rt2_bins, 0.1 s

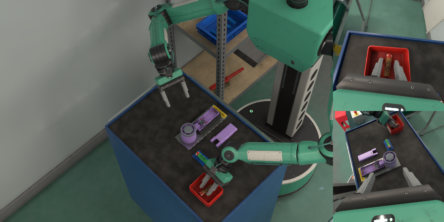R 536 -229 1135, 24 58 -78, 93 -38 0, 80. L 736 69 989, 62 -14 -77, -22 -97 0, 32. Camera 1341 544 2788, -37 -39 -84, -63 77 -8

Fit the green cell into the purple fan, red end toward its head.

0 128 128 128 128 128 128 68 127 127 136 128 128 123 182
